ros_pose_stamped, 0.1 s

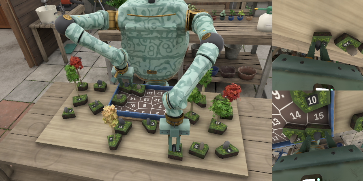R 290 -118 82, -26 -1 -96, -1 -100 1, 46. L 662 184 68, 26 3 -96, -11 99 0, 17. Base. Camera 1210 227 794, -75 -24 -62, -24 97 -9
right_pose: {position: {x: 0.2902, y: -0.1177, z: 0.0818}, orientation: {x: 0.991, y: -0.004, z: -0.133, w: 0.004}}
right_gripper: {position: 0.0458}
left_pose: {position: {x: 0.6621, y: 0.1844, z: 0.0683}, orientation: {x: -0.056, y: 0.990, z: 0.008, w: 0.132}}
left_gripper: {position: 0.0168}
base: {forward: 0.0000, left: 0.0000, turn_left: 0.000}

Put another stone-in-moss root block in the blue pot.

right_pose: {position: {x: 0.2927, y: -0.1180, z: 0.0894}, orientation: {x: 0.991, y: -0.004, z: -0.133, w: 0.003}}
left_pose: {position: {x: 0.6617, y: 0.1855, z: 0.0756}, orientation: {x: -0.060, y: 0.989, z: 0.009, w: 0.132}}
left_gripper: {position: 0.0000}
base: {forward: -0.0001, left: -0.0002, turn_left: 0.000}
